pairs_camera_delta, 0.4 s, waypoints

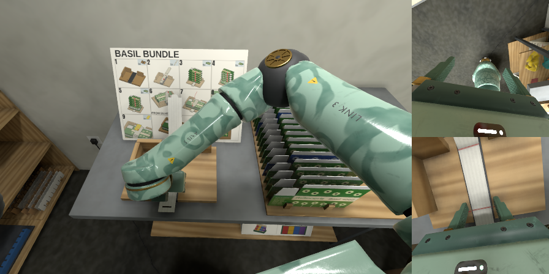R -104 136 545, 1 31 95, 100 2 -2, 58. L -630 270 340, 6 67 74, 55 -64 54, 110. Base. Head -15 50. Camera 536, 0 -64 -77

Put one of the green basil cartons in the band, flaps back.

R: position x=+35 y=-74 z=-50 rotation rx=+4.7 ry=-12.9 rz=-9.3 | L: position x=+0 y=+0 z=+0 | base forward=+0 left=+0 turn_left=+0.0 | head pan=+0.1 tilt=+0.0
